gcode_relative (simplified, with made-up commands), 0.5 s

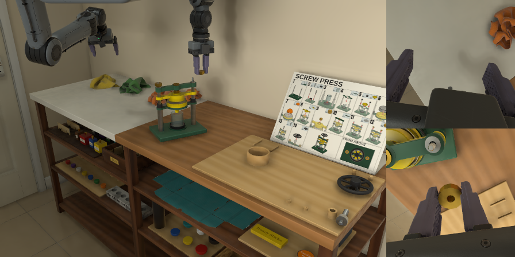R 501 -157 279, -1 0 -100, 62 -78 0, 28. L 608 324 320, 54 16 -83, 31 -95 2, 94. Base. Camera -896 -480 648, 89 23 -40, 24 -97 -2

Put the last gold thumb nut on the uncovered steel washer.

T1 G91 G1 X29.7 Y41.7 Z-11.0 A0.1 B-0.3 C5.7 S0.2
